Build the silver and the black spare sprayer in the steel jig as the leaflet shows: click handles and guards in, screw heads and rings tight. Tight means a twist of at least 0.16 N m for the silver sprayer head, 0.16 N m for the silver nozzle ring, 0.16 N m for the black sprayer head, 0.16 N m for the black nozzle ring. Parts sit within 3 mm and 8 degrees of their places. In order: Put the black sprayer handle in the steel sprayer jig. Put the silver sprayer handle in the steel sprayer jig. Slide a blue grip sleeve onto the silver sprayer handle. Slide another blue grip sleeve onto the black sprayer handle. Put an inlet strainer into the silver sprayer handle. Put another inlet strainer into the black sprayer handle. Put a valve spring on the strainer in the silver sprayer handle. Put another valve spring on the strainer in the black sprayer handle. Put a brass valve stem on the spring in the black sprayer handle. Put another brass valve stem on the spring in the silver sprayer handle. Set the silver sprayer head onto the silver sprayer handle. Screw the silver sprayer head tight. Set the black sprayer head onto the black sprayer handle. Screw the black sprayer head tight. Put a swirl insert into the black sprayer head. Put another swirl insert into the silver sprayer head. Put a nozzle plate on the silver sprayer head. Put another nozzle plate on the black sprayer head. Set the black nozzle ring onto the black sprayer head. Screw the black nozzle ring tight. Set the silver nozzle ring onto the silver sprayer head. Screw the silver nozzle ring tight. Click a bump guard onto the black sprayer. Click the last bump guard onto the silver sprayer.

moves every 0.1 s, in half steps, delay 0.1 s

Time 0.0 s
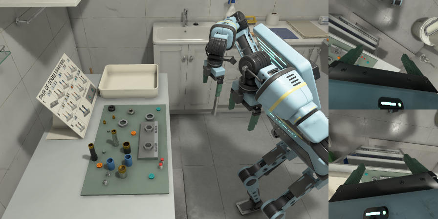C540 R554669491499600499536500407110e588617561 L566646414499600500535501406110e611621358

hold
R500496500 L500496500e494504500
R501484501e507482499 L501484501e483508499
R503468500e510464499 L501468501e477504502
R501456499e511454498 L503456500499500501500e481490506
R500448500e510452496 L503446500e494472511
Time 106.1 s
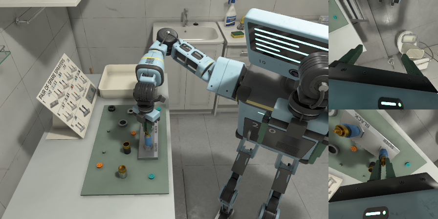C540 R480694443500600498580499440013e500621516 L572616351499600500585501448110e639598337

R500502500
hold
hold
R500502500
R500504500
R500504500
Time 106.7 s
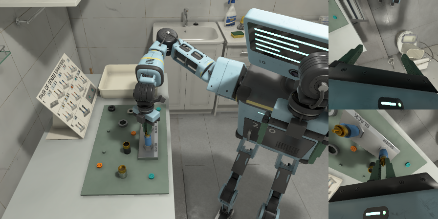C540 R480694443500600498580499440013e499621516 L572616351499600500585501448110e639598337

hold
hold
R500500500500500500518
hold
hold
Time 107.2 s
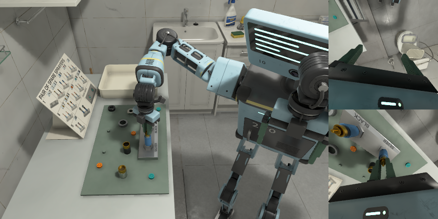C540 R480695443500600498580499440021e499621516 L572616351499600500585501448110e639598337

hold
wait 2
R499492499500496500500
R496484493500490500500
R488480481500484500500
R479482468500478500500
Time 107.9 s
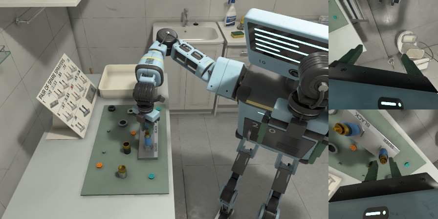C540 R479694443500600498581499442031e499621516 L572616351499600500585501448110e639598337

R468490453500470500500
R461500443500464500500
R459510440500462500500
R459516440500464500500
R459520440500464500500
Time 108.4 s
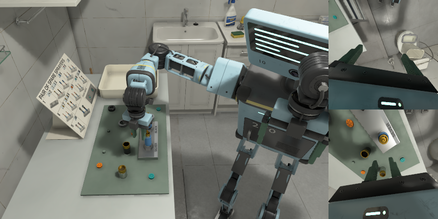C540 R472691431500600498594500465031e489636506 L572616351499600500585501448110e639598337

R460524442500464500500
R461528443500462503500e480570431
R461530446500462503500e486554434
R465534450500464500500e491546440
R469538455500466500500e495536450
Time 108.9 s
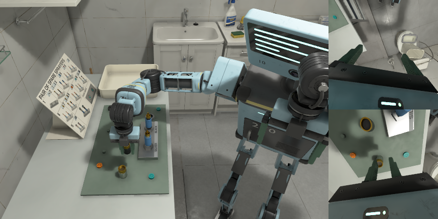C540 R459697414500600498600500503031e482658488 L572617351499600500585501448110e639598337

R477536469499474501500
R485528481499482501500
R492522491499488501500
R496518496500490503500
R499512499
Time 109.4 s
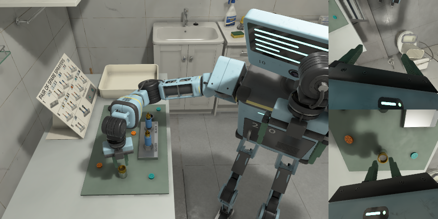C540 R454705407500600498597501524031e481664479 L572616351499600500585501448110e639598337

R501504499500498500500
R500500500
hold
hold
R500504500500500500524
R500508500500498500500
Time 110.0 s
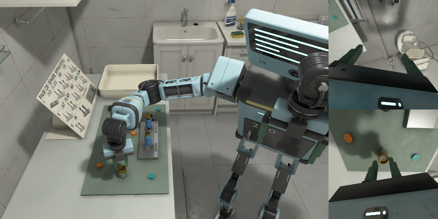C540 R454707406499600498596501527031e481665479 L572616351499600500585501448110e639598337

R500510500
R500508500500498500500
hold
R500504500
R500514500
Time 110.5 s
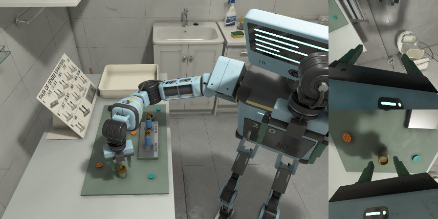C540 R454709406499600497596501529055e481665479 L572617351499600500585501448110e639598337

R501526501
R501540501
R499546501
R500540500
R500526500
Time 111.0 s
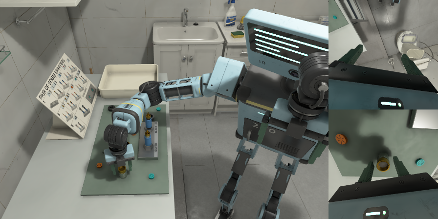C540 R454717406499600498596501529055e482667480 L572617351499600500585501448110e639598337

hold
R500502500
R500500500500500500474
hold
hold
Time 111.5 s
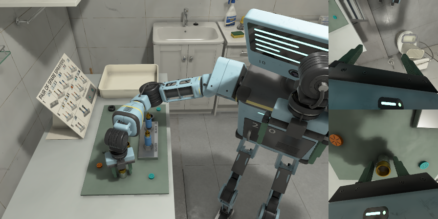C540 R454720406499600497596501529047e482668480 L572616351499600500585501448110e639598337

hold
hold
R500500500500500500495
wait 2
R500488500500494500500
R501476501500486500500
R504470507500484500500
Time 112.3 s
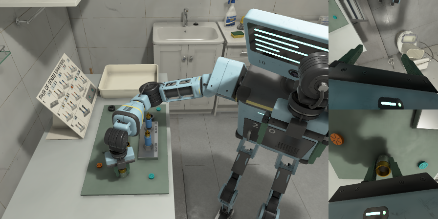C540 R454719406500600498595501532034e482668480 L572617351499600500585501448110e639598337

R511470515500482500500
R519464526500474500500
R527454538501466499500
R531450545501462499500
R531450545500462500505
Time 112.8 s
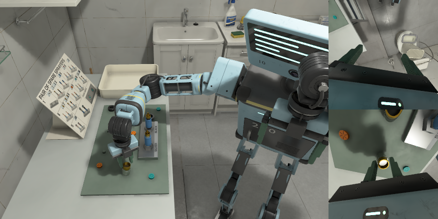C540 R459709413499600498584502554031e482662486 L572617351499600500585501448110e639598337

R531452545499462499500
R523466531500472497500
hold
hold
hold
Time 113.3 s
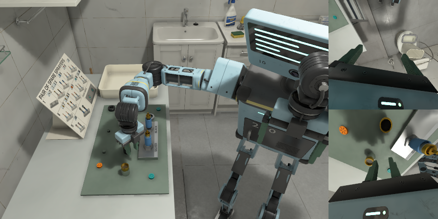C540 R464701421500600498569501572030e484651497 L572616351499600500585501448110e639598337

R500500500500500500500
hold
R497500497500496500526
R492504488500490500500
R487506477500482500500
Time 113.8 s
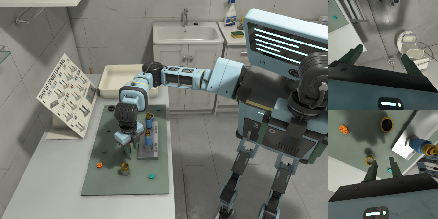C540 R464701420500600498568501573042e484651496 L572616351499600500585501448110e639598337

R482510468500474500500
R479512465500468500500
R479516465501468501500
R480518469501470501500
R483520475499474501500
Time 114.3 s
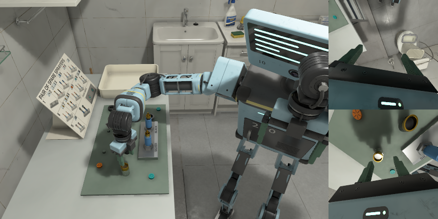C540 R458704412500600499547501588056e482660487 L572616351499600500585501448110e639598337

R488518484499482501500
R496514493500488500500
R500508497500492500500
R499504499
hold
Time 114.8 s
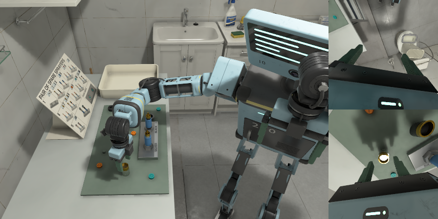C540 R456707409500600498534502594056e482663482 L572616351499600500585501448110e639598337

hold
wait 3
R500516503500498500500
R500532506
R500548506500498500500
R497554503
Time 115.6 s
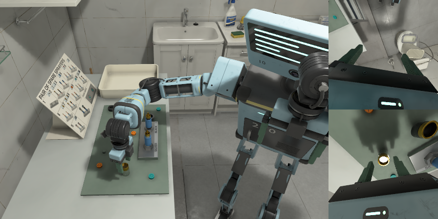C540 R456710409500600498533502594056e482664483 L572616351499600500585501448110e639598337

R500544500
R500530500
R500514500
hold
hold
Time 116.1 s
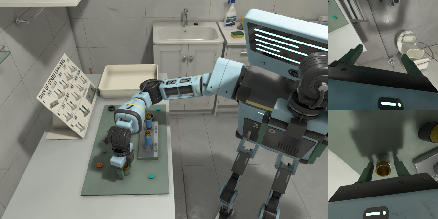C540 R456721409500600498533502594056e483667483 L572617351499600500585501448110e639598337

R500500500500500500474
hold
hold
hold
hold
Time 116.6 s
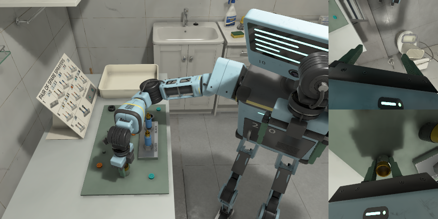C540 R456721409500600498533502594034e483667483 L572616351499600500585501448110e639598337

hold
R500500500500500500495
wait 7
R500500497
hold
R500500500
hold
hold
R501492501500496500500
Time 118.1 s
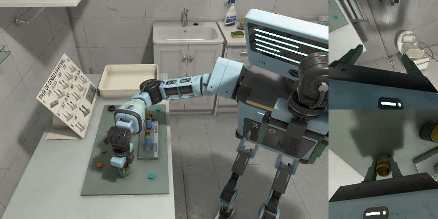C540 R456721409500600498533502594034e483667483 L572616351499600500585501448110e639598337

R503482503500490500500
R505472509500486500500
R509464513500480500500
R516454523500474500500
R523446531500468500500
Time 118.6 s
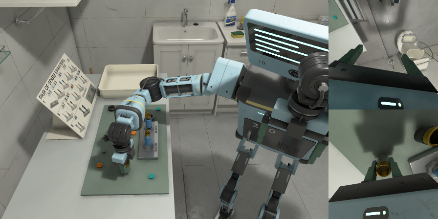C540 R457715411500600498523502597034e482664485 L572617351499600500585501448110e639598337

R525444536499464499500
R527446538500464497500
R528446539501464499500
R529450541500464500500
R529450544500464500500
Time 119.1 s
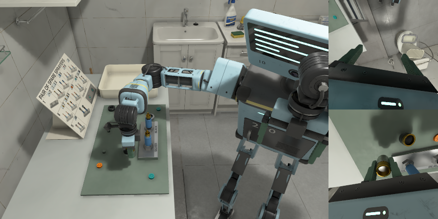C540 R463702420500600498494502600034e484651496 L572616351499600500585501448110e639598337

R529452544500466500500
R529454544499466499500
R531456545500464497500e533436545
R533460548500464500500
R533468548500468500500
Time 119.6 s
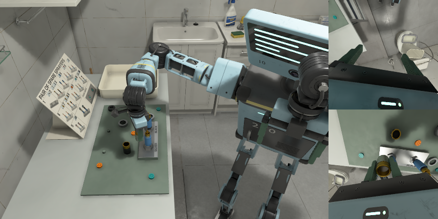C540 R472690432500600498461502592034e491632509 L572617351499600500585501448110e639598337

R528480539500474500500
R521492529500480500500
R511504517501486499500
R504510507501490499500
R501508501
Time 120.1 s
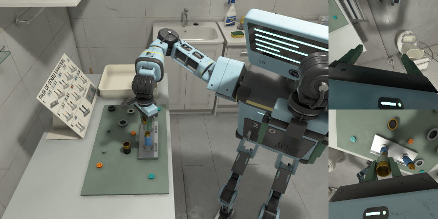C540 R479685442500600498439501579034e500621517 L572616351499600500585501448110e639598337

hold
hold
hold
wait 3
R499510501
R499522501500500503500
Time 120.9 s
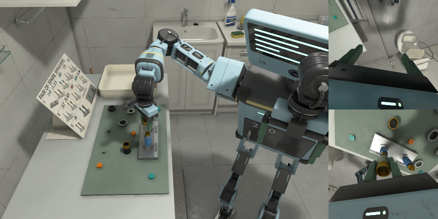C540 R479686442500600499437501578034e500621517 L572616351499600500585501448110e639598337

R499530501
R501528501
R501520501
R500510500
R500504500
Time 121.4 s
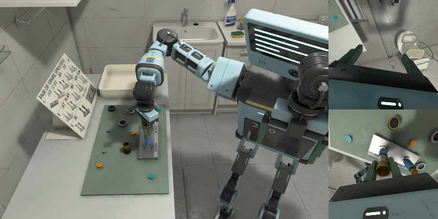C540 R479692443499600499437501578034e499622517 L572617351499600500585501448110e639598337

R501502501
R499500501
R496500501
R499500499
R500500497
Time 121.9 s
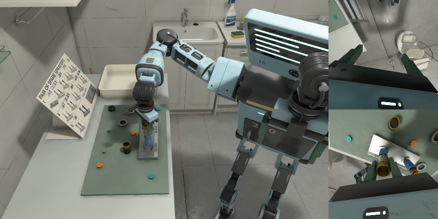C540 R479693443500600498437501578034e499622517 L572616351499600500585501448110e639598337

R501502499
R500504500
R500502503
hold
hold
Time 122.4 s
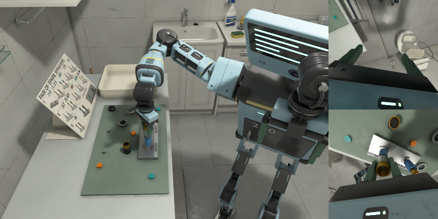C540 R479693443499600498437501578034e499622516 L572617351499600500585501448110e639598337

hold
R500504500
R500508500500508500500
R500508500500546500500
R499506501500588500500
R499506501500608500500
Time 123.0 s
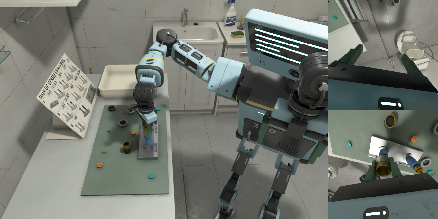C540 R479694443499600499456501590034e499622516 L572616351499600500585501448110e639598337

R499506501499612501500
R500506500499612501500e500496497
R500506500499612501500
R499506499499612501500
R499506499499612501500
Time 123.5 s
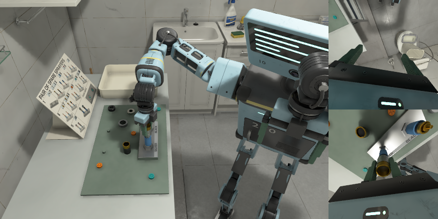C540 R479694443500600499554501584034e499620515 L572616351499600500585501448110e639598337

R499506499497612503500
R499506499497614503500e503494500
R499506499499614501500
R499506499497612503500
R497506500498612504500
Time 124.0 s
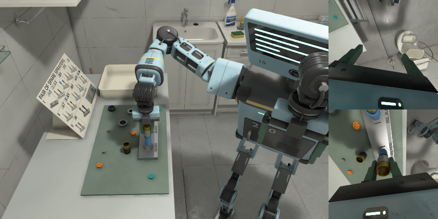C540 R480694443500600499600500496033e499618515 L572616351499600500585501448110e639598337

R496506498500614503500
R496506498499614501500
R496506498500612503500
R496506498500612503500e500490494
R496504498500612503500
